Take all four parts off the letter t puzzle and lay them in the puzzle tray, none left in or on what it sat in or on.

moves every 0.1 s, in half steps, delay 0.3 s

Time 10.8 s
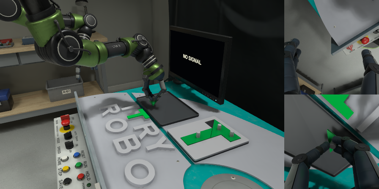C525 R509602459500600500409500541004t500489644i512509646m488510646e440531398 L427583499500600500468500405126t500575645i512426647m488426647e371504460

hold
hold
R496508502
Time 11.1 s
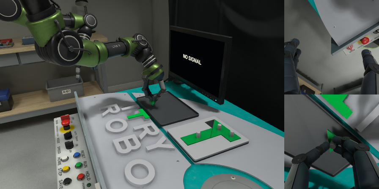C525 R509602459500600500409500541004t500489644i512509646m488510646e440531398 L427583499500600500468500405126t500575645i512426647m488426647e371504460

R496518507
R496524510
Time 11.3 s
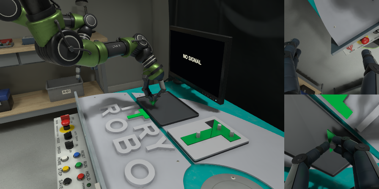C525 R509602459500600500408500540004t500489644i512509646m488510646e440531398 L427583499500600500468500405126t500575645i512426647m488426647e371504460

R496524507
R498520503
